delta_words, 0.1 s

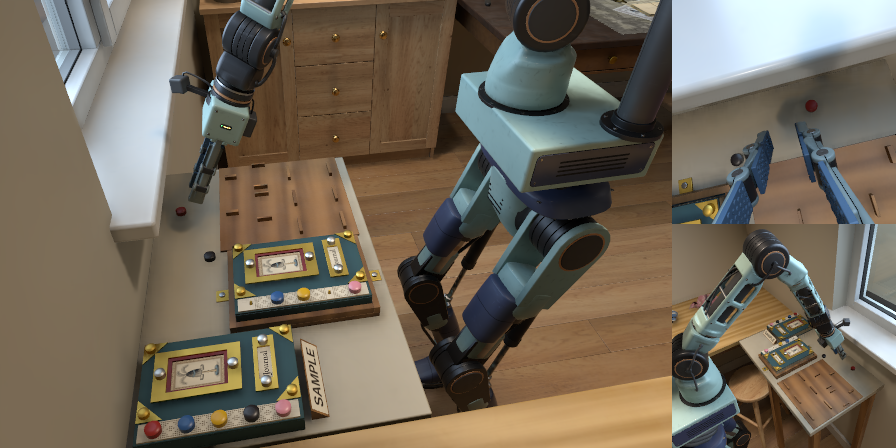R -246 542 745, -42 90 -8, -19 0 98, 31. Base. Camera 632, 0 65 76, 100 0 0

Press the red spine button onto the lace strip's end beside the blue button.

R left 38 down 8 away 26 tipnear 1 tipleft 5 B500500500
